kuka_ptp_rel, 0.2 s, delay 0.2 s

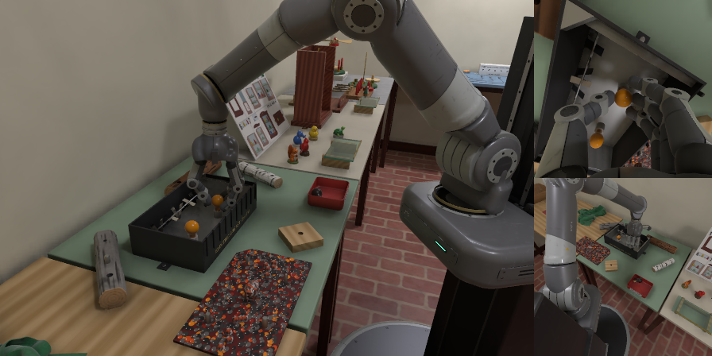R joints -6 40 -45 98 16 66 116, 564 -255 59, 0 0 -100, -99 10 0, 26, tips 0 -25 176, 30 16 178, 0 24 177, -30 17 178. Torso joints 624. Base. Camera 618 626 528, -18 -89 -43, -98 19 2

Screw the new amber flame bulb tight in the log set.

PTP_REL {A1 -3.22, A2 3.40, A3 -5.60, A4 -0.22, A5 3.53, A6 3.63, A7 17.36}
GRIP(11.0)
